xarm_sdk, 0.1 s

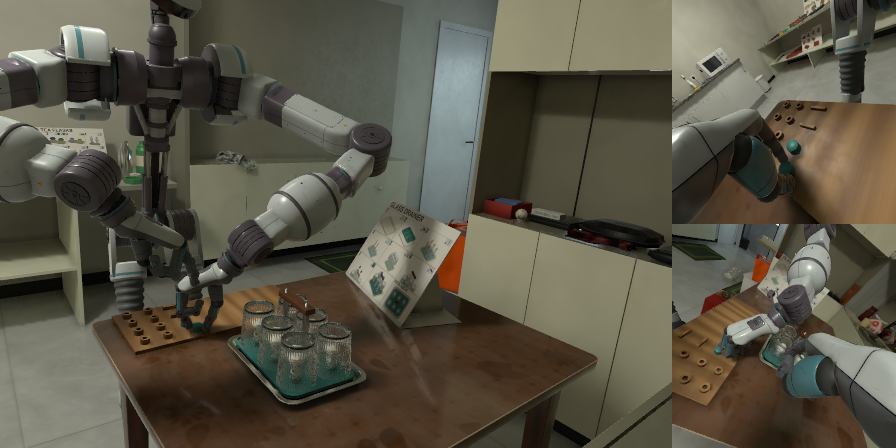R 567 -132 194, 0 -1 -100, -1 100 -1, 0, tips 44 96 117, 40 136 150, 7 50 80. L 420 -12 32, -2 -4 -100, 48 88 -5, 8, tips 21 -37 153, 24 -78 155, 9 -54 88. Base. Camera 1494 -330 572, -81 53 -24, 53 85 7
right.set_servo_cartesian([567.0, -131.9, 194.1, -179.5, 0.2, -179.1])
right.set_gripper_position(0)
right.move_thumb(43.8, 95.8, 117.0)
right.move_index(40.3, 135.7, 149.9)
right.move_middle(7.2, 49.9, 79.7)
left.set_servo_cartesian([420.0, -11.6, 31.7, -177.2, 0.0, 151.4])
left.set_gripper_position(60)
left.move_thumb(21.0, -37.4, 153.0)
left.move_index(23.8, -78.4, 154.7)
left.move_middle(8.7, -54.1, 87.8)
base.move(0.0, 0.0, 0.0)

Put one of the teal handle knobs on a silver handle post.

right.move_thumb(43.9, 95.4, 117.3)
right.move_index(40.2, 135.7, 149.9)
right.move_middle(7.2, 49.9, 79.6)
left.set_servo_cartesian([420.2, -11.6, 31.6, -177.2, 0.0, 151.4])
left.set_gripper_position(0)
left.move_thumb(22.2, -48.3, 150.4)
left.move_index(25.2, -68.3, 152.0)
left.move_middle(8.7, -54.1, 83.8)
base.move(-0.1, 0.0, 0.0)
